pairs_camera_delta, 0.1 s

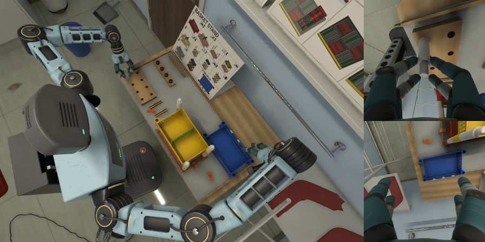R 271 152 696, -4 31 95, -39 -88 27, 112, tips 19 -66 131, 19 66 131, -19 66 131, -19 -66 131. L -306 -265 1084, 7 63 77, 95 -27 13, 18, tips 18 16 131, 19 -18 132, -19 -15 131, -19 16 131. Base. Camera 1066, 4 -31 -95

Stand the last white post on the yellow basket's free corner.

R: index index_x=+0 index_y=+0 index_z=+0 middle middle_x=+0 middle_y=+0 middle_z=+0 | L: position x=+0 y=+0 z=-1 grip=-18 thumb thumb_x=+0 thumb_y=-16 thumb_z=-8 index index_x=+0 index_y=+26 index_z=-13 middle middle_x=+0 middle_y=+23 middle_z=-12 ring ring_x=+0 ring_y=-22 ring_z=-12 | base forward=+0 left=+0 turn_left=+0.0
